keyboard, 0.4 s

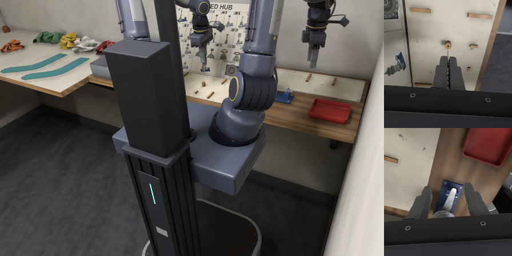R 405 496 1060, 0 100 0, -14 0 -99, 50. L 2 523 1226, 0 100 1, -51 1 -86, 2. Base. Camera 1501, -5 58 81, 100 9 0

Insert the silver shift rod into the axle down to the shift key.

R> d40 f13 s13 q31 L> d60 r48 s27 x2
